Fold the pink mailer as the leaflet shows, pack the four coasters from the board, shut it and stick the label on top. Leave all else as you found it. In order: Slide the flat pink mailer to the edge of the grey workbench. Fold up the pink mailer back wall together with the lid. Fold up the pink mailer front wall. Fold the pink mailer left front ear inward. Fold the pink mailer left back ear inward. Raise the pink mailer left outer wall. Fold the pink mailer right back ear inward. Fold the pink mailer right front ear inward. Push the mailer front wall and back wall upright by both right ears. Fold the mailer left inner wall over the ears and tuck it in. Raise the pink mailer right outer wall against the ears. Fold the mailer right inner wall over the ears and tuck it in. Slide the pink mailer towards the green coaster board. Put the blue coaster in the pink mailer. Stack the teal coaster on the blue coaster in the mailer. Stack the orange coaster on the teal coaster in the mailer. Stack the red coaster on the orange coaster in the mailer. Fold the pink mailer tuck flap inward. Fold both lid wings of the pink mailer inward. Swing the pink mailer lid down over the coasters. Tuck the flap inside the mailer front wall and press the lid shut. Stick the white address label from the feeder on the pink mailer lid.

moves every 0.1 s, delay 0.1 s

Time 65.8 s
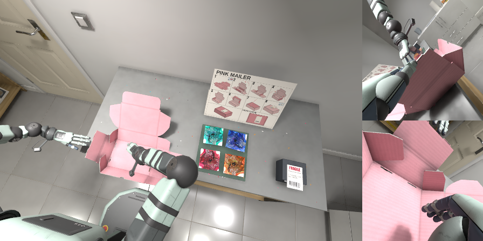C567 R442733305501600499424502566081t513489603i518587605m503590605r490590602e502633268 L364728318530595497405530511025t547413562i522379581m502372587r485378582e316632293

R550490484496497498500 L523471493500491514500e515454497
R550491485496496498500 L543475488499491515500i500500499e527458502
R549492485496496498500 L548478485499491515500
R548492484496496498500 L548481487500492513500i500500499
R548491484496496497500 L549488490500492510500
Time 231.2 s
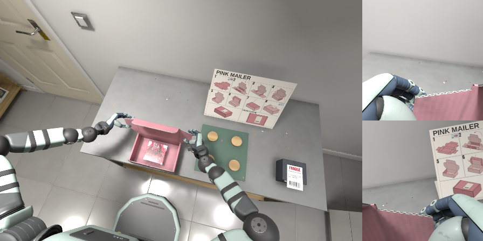C567 R509711323430557543559513580036t513515604i518564605m503563605r489565602e555642229 L434712342582557504514487402036t512486605i517437605m504436605r489436602e351637287

hold
hold
L499499499
hold
L499499499
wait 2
Rt499504500i500497500m500496500r500496500 Lt500496500i500503500m500504500r500503500
Rt499505500i500495500m500494500r500495500 Lt500494500i500505500m500505500r500505500
Rt500505500r500495500 Lm500505500r500505500
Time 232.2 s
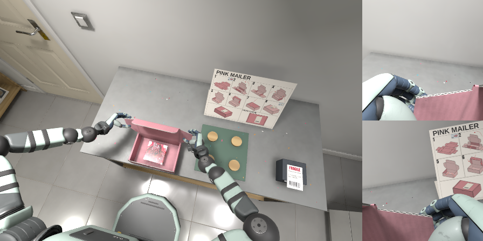C567 R509711323430557543559513580032t513517604i518562605m503561606r489562602e555642229 L434712342582557504514487402033t513484605i517438605m504438605r489437602e351637287

Rt500504500i500495500m500494500r500495500 Lt500495500i500504500m500505500r500505500
Rt500504500i500495500m500494500r500495500 Lt500496500i500504500m500505500r500505500
Rt500504500i500495500m500494500r500495500 Lt500495500i500504500m500505500r500505500
Rt500504500i500495500m500494500r500495500 Lt500495500i500504500m500505500r500505500
Rt500504500i500495500m500494500r500495500 Lt500495500i500504500m500505500r500505500
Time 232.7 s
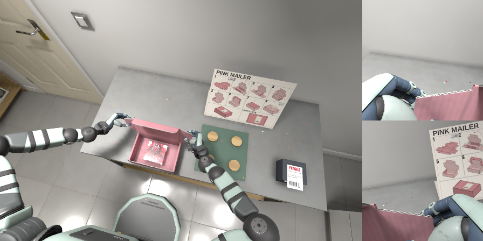C567 R509711323430557543559513580019t513523605i518555605m503553606r489555602e555642229 L434712342582557504514487402019t513477605i517444605m504445605r489445602e351637287

Rt500504500i500495500m500494500r500495500 Lt500495500i500504500m500505500r500505500
Rt500505500i500495500m500494500r500494500 Lt500495500i500505500m500506500r500505500
Rt500505500i500495500m500495499r500494500 Lt500495500i500505500m500506500r500505500
Rt500505500i500495500r500494500 Lt500500499i500505500m500506500r500503500
Rt500500499i500494500m501499499r500500499 Li500505500r500500499
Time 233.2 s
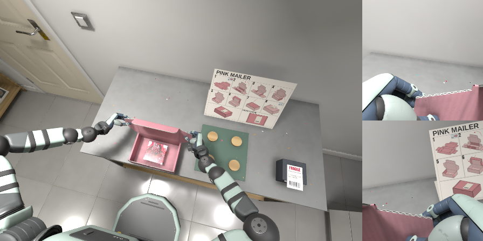C567 R509711323430557543559513580005t513529605i518548605m503544606r489548603e555642229 L434711342582557504514487402006t513471605i517451605m504454606r489451603e351637287

Rt500504498i500498499m501498499r501497499 Li500505500m500501499
Rt501510497i499497498m501496499 Lt500496499i500501499m500501499r500501500
Rt501515495i499495496m500495498r501497499 Lt501490498i500503498m500503499r501500500
Rt502516495r500497499 Lt501485496i500504497m500504498r500501500
Rt502516495i500496497m500494497 Lt501486495i500505498m500506497r500502499
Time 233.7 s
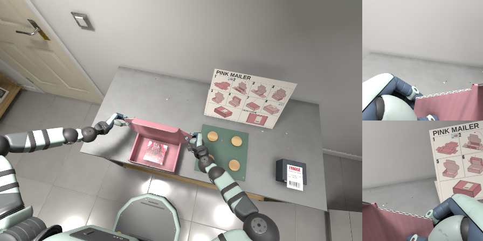C567 R509711323430557543559513580000t513531604i517542605m503543606r490546603e555642229 L434712342582557504514487402001t513470604i517457604m503456606r490452602e351637287

Lr500503499
Rt501514495m501493497r501496498
hold
hold
R498499495500504499500 L499499494500496501500
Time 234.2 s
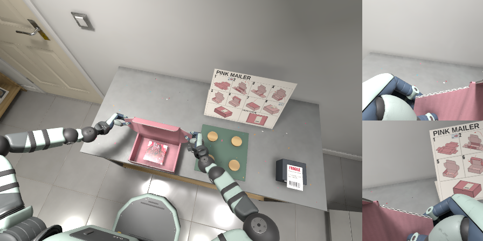C567 R509711323430557543559513580000t513532604i518543604m504543606r490546602e555642229 L434712342582557504514487402000t513469604i518458604m503456606r489453602e351637287

R494498489500510498500 L499498486500490502500e499499499
R491497484500514498500 L500497481501486502500
R488497485499516498500 L503497480501484502500
R486497488499516498500 L506498483500484502500
R485497491499516498500t502514495i499496498m500492495r500496498e488497520 L508498485500484502500t502489497m501507497
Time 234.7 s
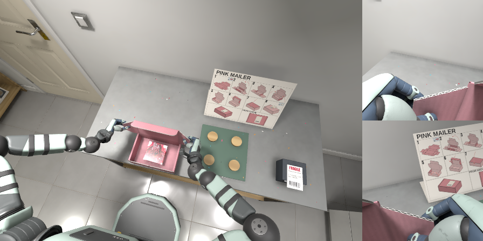C567 R506711318443560557576511565000t512532604i518542604m504544606r490547602e554641230 L434711336577560523536489407000t512468603i518457604m503456606r489452602e352636288

R485498493500515499500e484499526 L510499487500485502500
R486498495500514499500t502513495i500494498m500492496r500499500e476498534 L511499488500486501500t502490497i499506497e545500517
R486499496499514498500e468499541 L511500490500487501500e555503515
R486499498500513498500e460503545 L512499492500487502500e561506512
R486498500500512498500e453505544 L513499493500487502500e562505508
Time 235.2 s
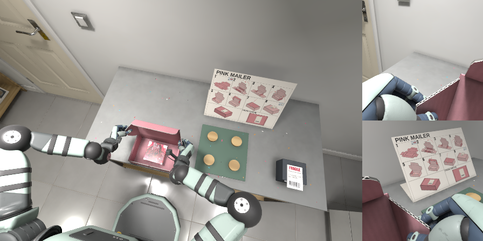C567 R500710315464562570591508540000t514533604i518545605m503542605r490544602e540640249 L437710331565562544561492421000t513468604i517456604m503458605r490454601e377635295

R481498502499512499500e438491545 L516500493501487501500e565501501
R475498504500512499500i499494497m501494497r500499500e421474541 L521500493501488501500e570491492
R477498504501509499500t499512496e431475527 L520500495501491501500e557489488
R483498503501504500500t499512495i499489496m501492497 L514501496500496499500t497490496m500506497e530495492
L509501497t498488495i501509497
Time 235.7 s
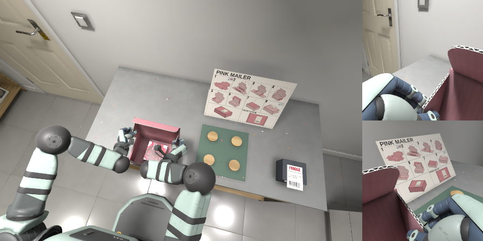C567 R495710316480563575597505522003t516535603i518552607m502548607r490543602e513633264 L443710329553563556575495434002t516468604i516452605m503454606r490454601e403632293

hold
hold
R497501499502492502500t499505499i499492498m501494498e511494494 L501502498501508498500t499495498i500506498m501504498e490495502
R503501497503487503500t500499500i499500500m500500501e523487488 L495503499502513497500t500501500i499501500m501500500e480489502
R506502495504485503500i500501500m500501500r500501500 L491503500502514496500i499500500m500499500r500499500e469489503
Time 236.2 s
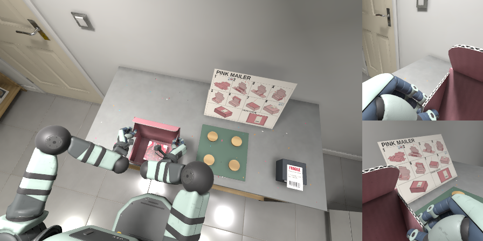C567 R496710316476562574596505527003t517535603i518552607m503549608r490543602e512631264 L442710329557562554571495430001t516466603i517451606m502454606r490454601e404631292

R509503495503486502500m500501500 L489503500502513497500t499501500i499499500
R510502495503488501500t500499500i501501500m500502500r500502500 L489502500502512498500t499501500i500499500m499498500r500498500
R508500495503490501500t500498500i500501500m500502500r500502500 L489501500501510498500t499502500i500499500m500498500r500498500
R507498494502491501500t500495500i500505499m500505499r500504500e514483482 L488499498501509498500t500506501i500495500m500494500r500494500e465486495
R508494492501490501500t498489501i500505499m500509499r500509500e512482482 L487494497501510499500t498510501i500493499m500489499r500491501e469482492
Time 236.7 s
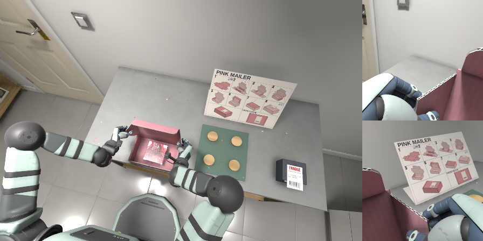C567 R501711313458558570588505548008t517533603i518555607m502552608r490546602e530623252 L436711330570558541554495416008t516470603i517448606m502450606r490451601e383624292

R510490491500489501500t497486501i500506498m501510498r500512500e513485481 L486490497500510500500t498513501i501491500m501489499r500489501e475480489
R512488491500489501500t497485501i500507499m501509498r500513500e518492480 L486488496500510500500t498514501i501490500m501489500r500488501e477484489
R512490493500488500500t498486501i499509500m501509499r500514500e520498479 L488490498500512500500t498514500i501489500m501490500r500488500e477492492
R510492496500485498500t499487500i500510500m500509499r500513500 L490492501500516501500t499512500i500490500m501490500r500489500e479496493
R508495499500482497500 L491494503501518502500t499507500e482499495
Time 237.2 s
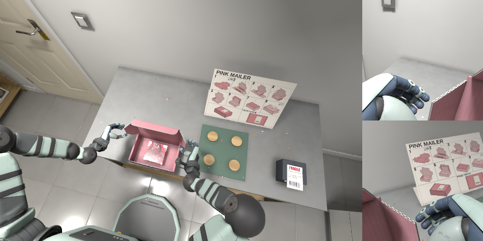C567 R507706309444558559575504566043t513512605i518567606m503567605r489566602e539618240 L429707329577559525534495406044t513489605i518432606m503433606r490433602e370617287

R507496500500481497500t500496500i500503500 L493496504501519503500t500502500
R506498501499482496500 L495497504501519503500m500499500
R506499502499483496500 L497498504501518504500
R505499502499482496500 L497499504501517504500
R504499503499482496500 L497500505501518504500
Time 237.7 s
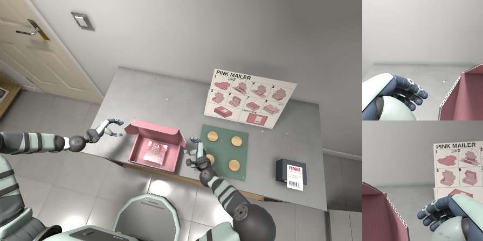C567 R510705310432564537548501588050t513508605i518570606m503570605r489570602e542618236 L426706331577564500501498400049t513491605i517430606m504429606r490430602e365616285

R504500503498483495500 L498500505501518504500
R504500503498483495500 L498500505501517505500
R503500503499482496500 L498500504501517505500
R503500503499482496500 L498500504501518504500
R503500504499483496500 L499500505501518504500
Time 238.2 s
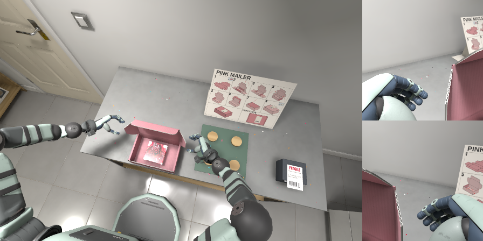C567 R513706311430570511517501599050t513508605i518570606m503570605r489570602e541619240 L425706333567571477468499405049t513491605i517430606m504429606r490429602e366618287

R503500505499483496500 L500501505501517505500
R502500505499482495500 L501500506501517504500
R501500506499482495500 L501500506501517504500
R499501510499484496500 L505500508501516504500
R495501517499487497500 L512501513501514504500
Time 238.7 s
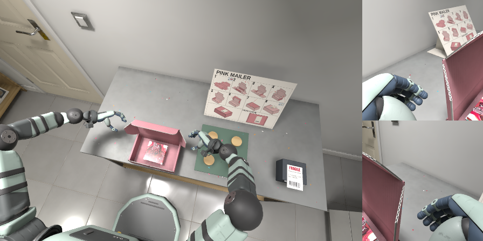C567 R514706314436576489487503599050t513508605i518570606m503570605r489570602e539624244 L425707336552576460442497419049t513491605i517430606m504429606r490430602e370622290

R494501516499491498500 L513501512501510502500
R496500508 L507500505
hold
hold
hold
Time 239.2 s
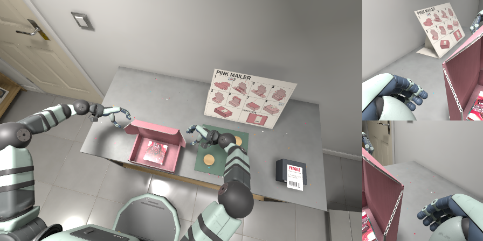C567 R512707319439577482476504597050t513508605i518570606m503570605r489571602e536630250 L429707340544578455433496426049t513491605i517430606m504429606r490429602e374628293

hold
hold
R500501500 L500501500
R499500500
R499499499 L500499499
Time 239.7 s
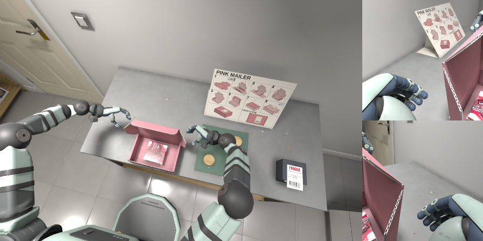C567 R512707319439577482476504597050t513508605i518570606m503570605r489571602e536630250 L429708340545578455433496426049t513491605i517430606m504429606r490429602e374628293

hold
hold
R487499506499500500500 L514500498499500501500
R474499512498500500500 L529500497498500501500
R470500511 L532499496
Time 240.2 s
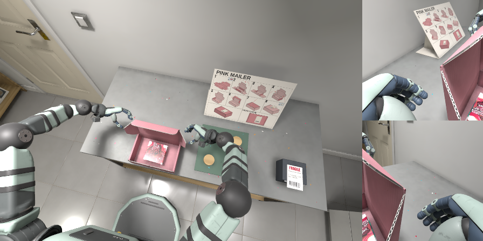C567 R508707321439577481476505597050t513508605i518570606m503570605r489571602e535630251 L433708340544577454433495426049t513491605i517430606m504429606r490429602e375628293

R471500506 L528499493
R472499500502500500500t500501500 L524499488502500499500
R474499493505500500500 L519499483504500498500t501500500
R481501483509500500500 L508501477508500496500
R488504473513500501500 L498504471511500493500
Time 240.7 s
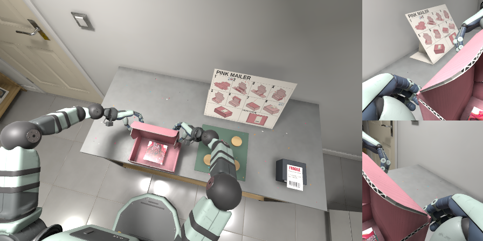C567 R494708321439578486476499597051t510507604i518570606m503570605r489571602e528625254 L446708333546578459433501426051t511493604i517430606m504429606r490429602e384624292

R492507469516500502500t503503500 L493507470513501491500t503498500
R493510471517499503500 L492510472513501490500t503497500
R495514473517498503500t504503500 L492513475513501489500
R497516476516498503500 L492516477513502490500t503498501
R497518478516498501500t503501500 L492518480514502491500
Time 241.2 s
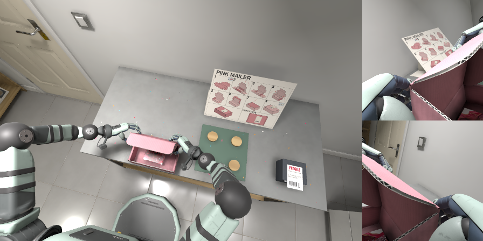C567 R491714308436576508475469592049t513509604i518571606m503570605r489571602e536630250 L443714320560577476434530432049t512491604i517429606m504429606r490429602e376629293

R498520480517499500500 L493519482515501492500t503499501
R498521482517499499500 L493520483516501493500t502499500i501501500
R499520484516499498500 L494519485515501495500
R500512490510499498500t501500500i500498499 L496512491509500497500t500498500i500502500m500502500r500503500
R499504495 L498504496503500499500t500495500i499504500r500505500
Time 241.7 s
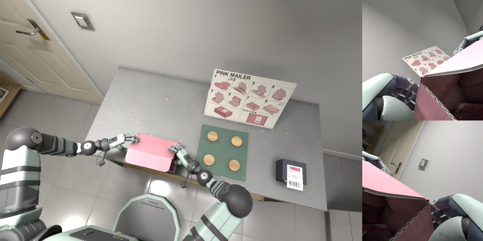C567 R490723300437573527472446580049t514509604i518572606m503570605r489571602e541644249 L440723313567574493437553443049t513491605i518428606m504429606r490430602e371643295

R499500498500500500500t500500501i499497500 Lr500504500
Rt500500501i499497500 L500500499t500494499i500505499m500503499r500503500
Ri500496500 Lr500502500
Rt501500500e507502493 Lt500497500i500503500r500502500
Rr500499500e514506486 Lt501499500m500502500
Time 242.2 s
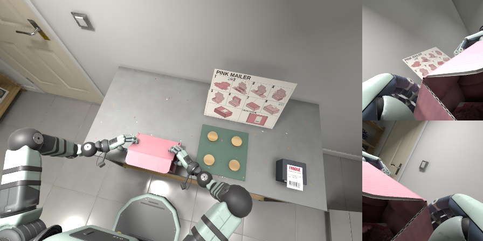C567 R490723300437573528472446579050t513508605i518571605m503570605r489571602e542646248 L440724313568573494437554444044t512488604i518430605m504431605r490435602e370646295

Rt500505499i500496500m500498500r500496500e517508482 Lt501500500i499502500m500501500
Rt500507499r500495500e517509480 Lt501500500i499501500
Ri500495500m500498500e516510480 Lt501500500i500501500
R507490496499500498500t501502500i500498500m500499500r500500501e515496478 Lt501500500
R518476493498500495500t501498501i500501500m500501500r500503500 Lt501501500
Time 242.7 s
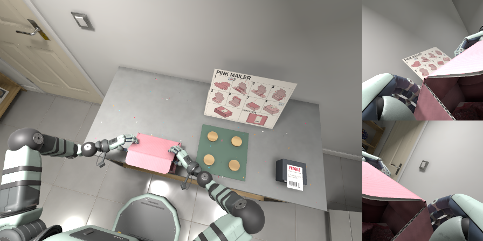C567 R491722300438574527471447580045t512511604i518569605m503569605r490566602e552648236 L440723313568573494437554444046t512489604i518430605m504432605r490435602e370645295

R516469492496500491500t501497501m500502500r500504500
R505469494494500486500t500494500i500505500m500504500r500507500
R496472495493500483500t500492499i500507500m500507500r500509500
R492474496493500483500t500490499i500509500m500510500r500510500
R488476497492500483500t500489500i500508500m500511500r500510500
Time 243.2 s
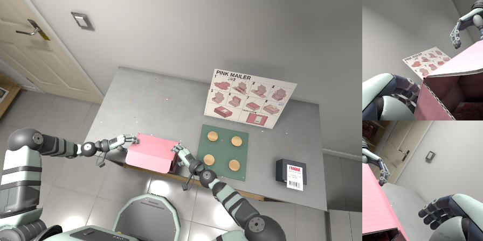C567 R495708297456588520461462584059t512504604i518576605m503575605r489576602e551627230 L440723313568573494437554444046t512490604i518430605m504432605r490435602e370645295

R482480497492500483500t500490500i500508500m500510500r500510500 Li500501500
R470488499494500485500
R457498501495500487500i500503500
R449505503495500488500i500502500
R446507503495500489500
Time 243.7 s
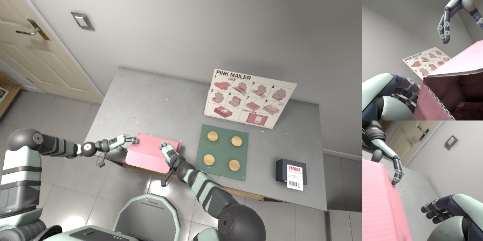C567 R480703296482598508454485588081t512492604i518586605m503586605r489587602e531605237 L440723313568573494437554444047t512490604i518430605m504432605r490435602e370645295

R447507503497501490500
R448509502498501489500
R460512501503500490500
R478516501511500493500
R493517500516500495500e480518517 L495499509498500500500
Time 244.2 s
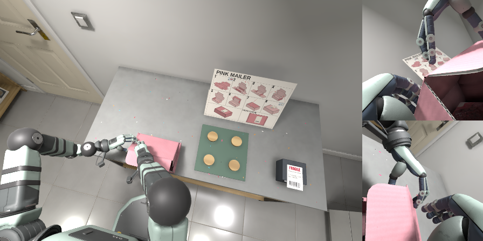C567 R455709299502600508453494588081t512492604i518587605m503586605r489587602e495600250 L439724313568573494437554444047t512490604i518429605m504431605r490435602e370645295

R501516500518500496500e487522518 L487497527494499500500i500501500
R502512501513500497500 L489499539489498500500t500502500m500498500r500494500
R501506500506500499500 L499506541485498500500i500499500
R501501500502500500500t500502501 L508512541482498500500t500501500r500495500
L511513540481497501500
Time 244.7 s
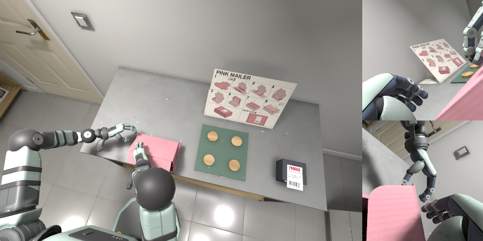C567 R454714300507596528452478585081t512490603i518587605m503586605r489587602e487607257 L436725330568571482438542433048t512491604i518430605m504430605r490431602e370648295

Rt501504501 L512512538483497501500
L513512535484498500500e511548496
Rt500504501 L517513529486498500500e513551492
L526517516490497501500e521542492
Rt500504501 L538518500495498501500
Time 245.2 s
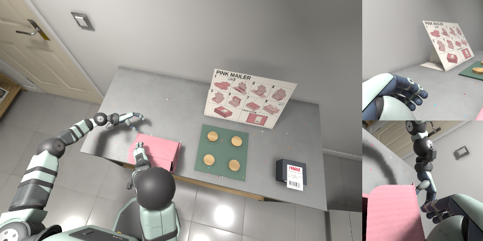C567 R454714300507596528452478585081t513491603i518587605m503586605r489587602e486607257 L444733348568563463441519422049t512491604i518430605m504430605r490430602e376669294

L543516489498499500500
L540512484
Rt500504501 L533508482
R501504502t500504501 L525503484
R502514509502500500500 L513500491
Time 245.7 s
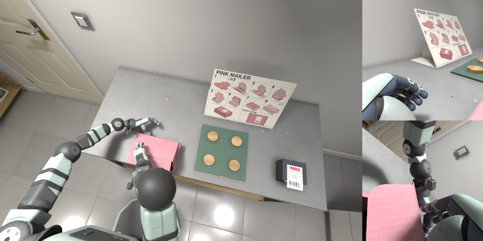C567 R455714300507596528452478585081t513492603i518587605m503586605r489587602e486607256 L464740341569562462441516420049t512491604i518430605m504430605r490430602e388677293

R503523512504500499500t499503500
R502527506507500498500t499501500e504534520 L500499499
R501527498509500498500t498500499e509538520
R503524493507500499500t497499500e513535516
R505520491501500500500t496501500e514524510 Lt500502500
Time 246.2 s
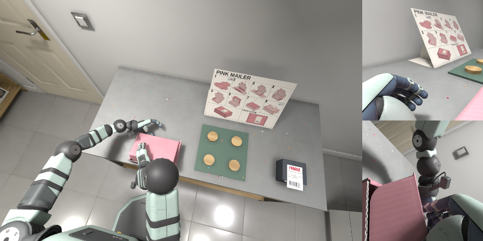C567 R455726302509592537452472583081t515488601i518587605m503586605r489587602e488620264 L466740340569562462442516420047t512490605i518430605m504430605r490430602e390675293

R506513491492500502500t495498500e513506502
R506508491485499503500t499483490i500493502m500498500r500497500 Lt500503500
R503505490482499504500t501490496i499490503r500500499
R500505489482500504500t501504502i499490503m500497501r500501500
R499507488482500504500t500511506i500491503m500497501 Lt501503500
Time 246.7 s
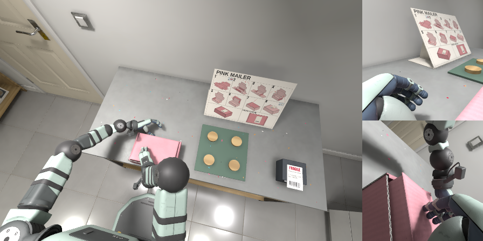C567 R457732297504599515453488588081t513479598i517587605m503586605r489587602e496622265 L466740340568562462441516421049t512491605i518430605m504430605r490430602e390675293

R499508489484500504500t500511504
R499505493491500502500t500505503i501503499m501501500
Rt500505503
R500501498499500500500m501501500
hold
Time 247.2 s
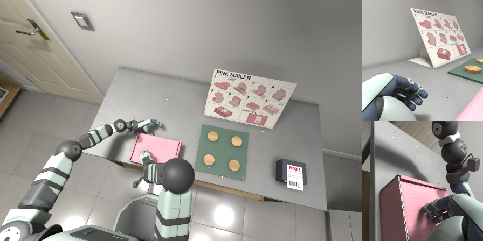C567 R456734294500600501453499588081t513491604i518586605m503587605r489587602e498622265 L466740340568562462441516421049t512492605i518430605m504430605r490430602e390675293

Rm501500500
R500496499t500503500i500496500m501497500r500498500 L498497501t501499500i500503500m500502500r500502500
R500483499t500507500i500492500m500493500r500495500 L489490510t500496500i500505500m500505500r500505500
R502469499t500509500i500490500m500490500r500492500 L478481518i500505500
R507462499501501503500t500510500i500490500m500490500r500490500 L469472516t500496500i500505500m500505500r500505500
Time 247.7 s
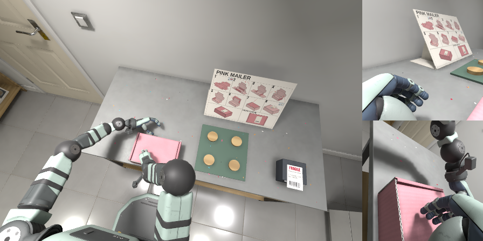C567 R457729294500600500453500588071t513497604i518580605m503582605r489584602e498619263 L463738344569562462441516420044t513490605i518433605m504433605r490433602e389675293

R516463498502501506500t500511500i500490500m500490500r500489500 L465467510t500496500i500504500
R530469498504502510500t500511500i500490500m500489500r500489500 L465464507t500496500
R540473497505504514500t500511500i500494500m500489500r500489500 L465464504501500501500t500496500i500502500
R546475497505505516500t500505500i500495500m500495500r500495500 L466464497503500501500t500500499i500501500
R546476497506504516500t500503500i500496500m500496500r500495500 L467465488505500501500t500499500i500499500
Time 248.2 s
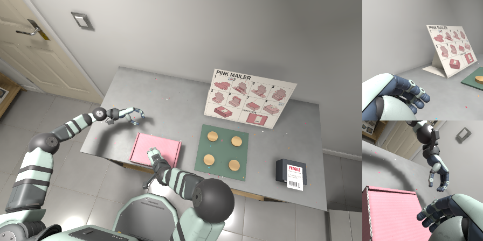C567 R470712294483598507459487590040t513513604i518567605m503565605r489567602e519609250 L444720349568563463442516420034t513484605i518438605m504437605r490436602e376660296

R545477497506504516500t500500499i500499500m500499500 L469469475509499502500i500499500
R544477497506505516500t500505499i500497500m500498500 L472472465512499503500
R545477497506505515500t500501500i500498500 L474473461512499504500
R545477497505504515500t500501500 L474474460512499504500
R545477498505504516500t500499500i500501500 L474475460513499504500
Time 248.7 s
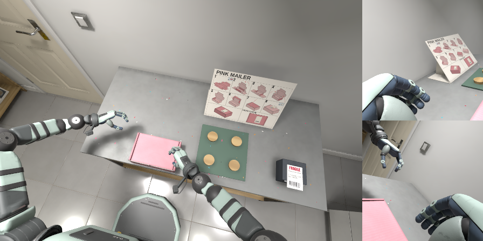C567 R494699293456588520473466590034t513516604i518562605m503563605r489564602e549616223 L428705335566572478443529423034t513484605i518437605m504437605r490436602e361632290

R538481498505504514500i500501500e520521461 L475475461513499503500
R521490498503503508500 L475475461512499503500
R506497499 L478478466511499503500
R499499500i500499500 L487488481
L496497494
